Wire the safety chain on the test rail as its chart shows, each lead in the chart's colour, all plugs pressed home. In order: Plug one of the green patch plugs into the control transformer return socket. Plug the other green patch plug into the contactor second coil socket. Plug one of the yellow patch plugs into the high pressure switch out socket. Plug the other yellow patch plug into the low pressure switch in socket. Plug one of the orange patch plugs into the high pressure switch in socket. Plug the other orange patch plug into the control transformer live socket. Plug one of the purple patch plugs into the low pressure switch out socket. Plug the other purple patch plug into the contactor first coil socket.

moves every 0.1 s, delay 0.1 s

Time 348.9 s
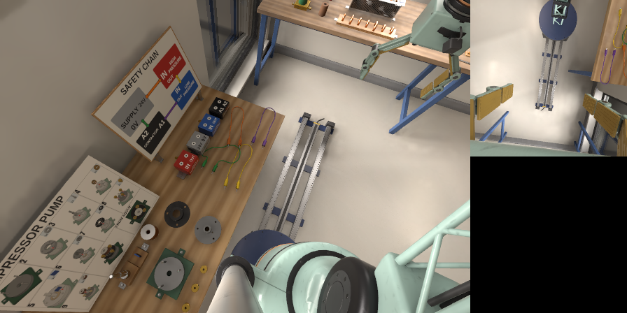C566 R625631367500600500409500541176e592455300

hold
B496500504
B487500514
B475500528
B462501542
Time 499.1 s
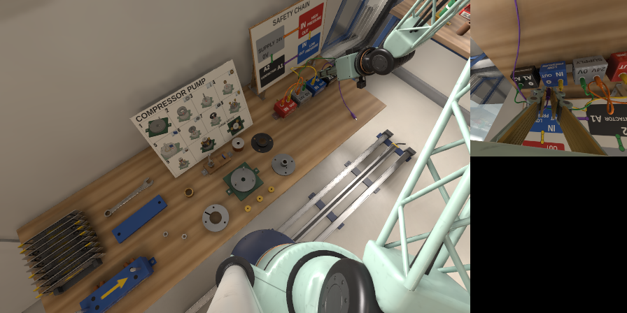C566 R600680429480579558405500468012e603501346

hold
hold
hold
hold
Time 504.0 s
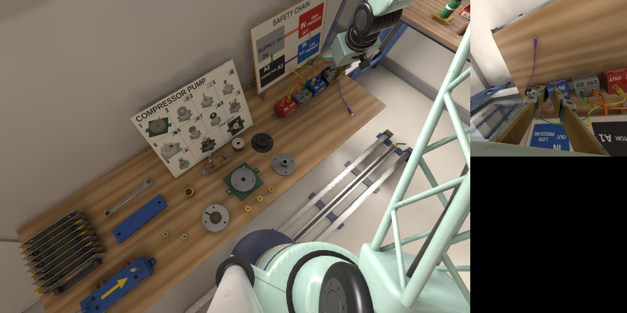C566 R606670418513596526404518479022e581486341

R516500491483506495514
R519503490481506496500
R520505489481506497520
R521507488481505498500
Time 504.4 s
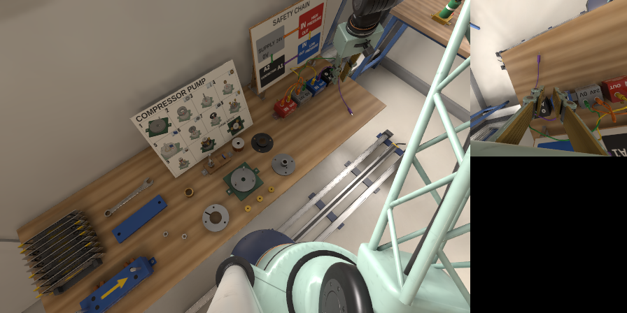C566 R612670414518598504404518481030e581490345

R522509487480505499506
R522512488480504500500
R522514489480504500505
R522515489480504500500
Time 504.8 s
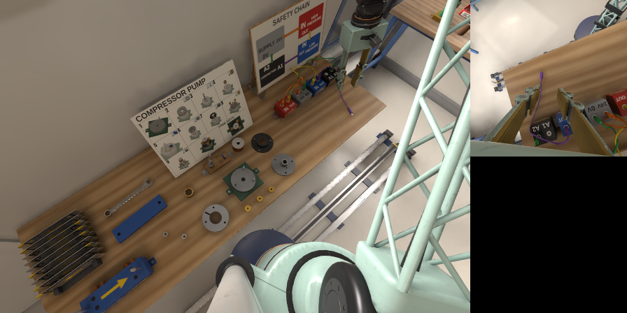C566 R621674408517595473402513484052e588508356

R522517489480503500500
R520519490480502501500
R519520491480502501500
R517521493481502500500
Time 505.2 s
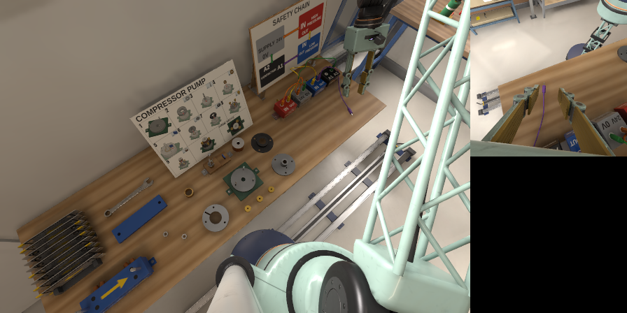C566 R630680404512584447401505485054e596533366

R514522493482501500500
R509522495485501500500
R506522497489501500500
R504518498493500500500
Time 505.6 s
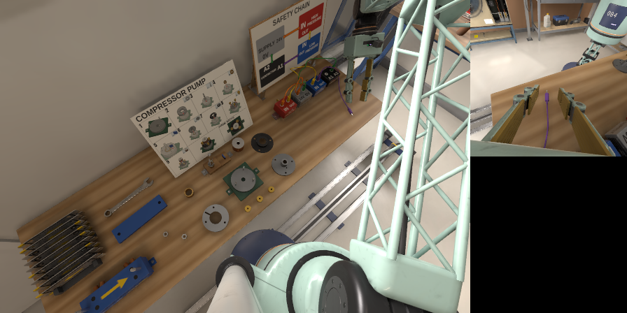C566 R635688402509570429401500488054e600559373

R502513499
R500507500
R499504500
hold
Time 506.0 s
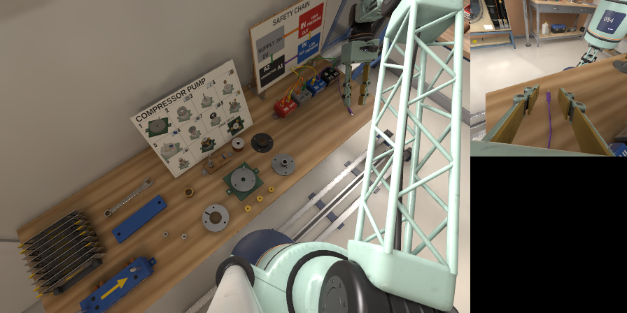C566 R636693402509567426401500488054e600565374

hold
hold
R498504499500496500473
R497508498500492500500
